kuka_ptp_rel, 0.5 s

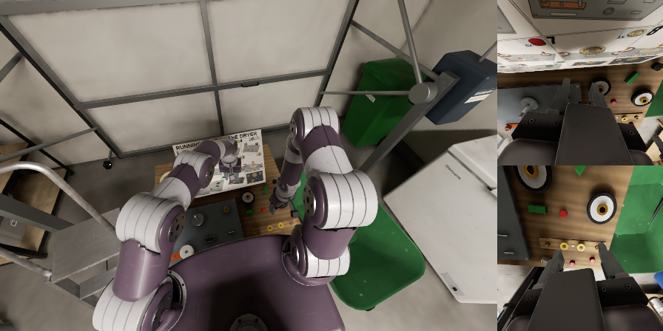R joints 11 18 58 106 -26 -1 -1, 303 -229 131, -1 1 -100, 26 -96 -1, 68. L joints -30 54 41 37 0 48 14, 509 -58 131, -1 0 -100, -26 -97 1, 39. Torso joints 907. Base. Camera 23 -12 912, 56 -15 -82, -25 -97 1

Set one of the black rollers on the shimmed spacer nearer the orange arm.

R: PTP_REL {A1 -1.74, A2 1.78, A3 -1.93, A4 -0.36, A5 0.70, A6 0.92, A7 1.04}
L: PTP_REL {A1 1.06, A2 1.87, A3 -1.27, A4 -1.23, A5 0.63, A6 0.84, A7 -1.48}
SET_base({forward -72.5, left -54.5, turn_left -0.20})
